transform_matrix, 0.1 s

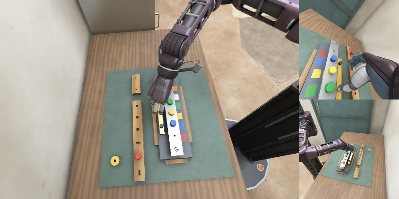R 417 -342 108, 1 2 -100, 87 49 2, 55, tips 13 4 106, 20 69 105, 5 73 105, -8 34 56, -18 33 50. Base. Camera 574 -167 599, -24 -40 -89, -82 56 -3
matrix: -0.495 0.869 0.014 0.417 0.869 0.495 0.021 -0.342 0.011 0.022 -1.000 0.108; gripper: 0.055; thumb: 0.013 0.004 0.106; index: 0.020 0.069 0.105; middle: 0.005 0.073 0.105; ring: -0.008 0.034 0.056; little: -0.018 0.033 0.050
base: 0.000 0.000 0.000

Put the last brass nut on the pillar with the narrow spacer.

matrix: -0.461 0.887 0.008 0.467 0.887 0.461 0.013 -0.333 0.008 0.014 -1.000 0.107; gripper: 0.048; thumb: 0.013 0.009 0.104; index: 0.020 0.067 0.105; middle: 0.005 0.067 0.105
